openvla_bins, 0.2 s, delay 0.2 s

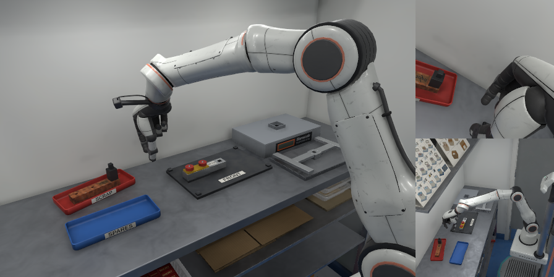R -183 39 953, 3 91 41, -45 -35 82, 24, tips 21 35 177, 21 99 178, 9 62 105, -14 57 93, -30 55 84. Base. Camera 531, -3 -92 -40

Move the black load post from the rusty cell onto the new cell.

96 127 128 127 108 118 44 128 128 128 128 128 128 128 128 128 128 128 128 128 128 128 128 128 128
